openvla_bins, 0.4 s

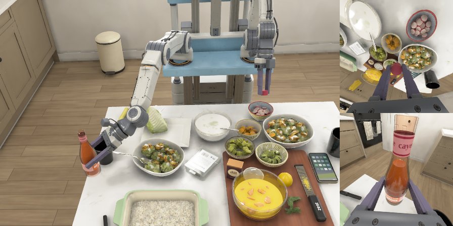R -304 168 1224, -77 63 6, -40 -55 73, 62. L 388 -90 1384, 2 97 23, 86 -14 49, 30. Camera 1035, -6 -78 -62

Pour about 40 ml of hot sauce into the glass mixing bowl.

127 127 127 128 128 128 164 128 128 128 128 128 128 80
